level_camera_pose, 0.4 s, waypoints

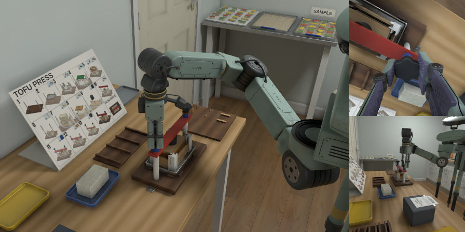R -47 625 850, 0 100 0, 1 0 -100, 35. Base. Camera 802, 1 54 84, 100 -1 0
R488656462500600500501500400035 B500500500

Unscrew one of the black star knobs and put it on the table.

R488656463500600500518500402047
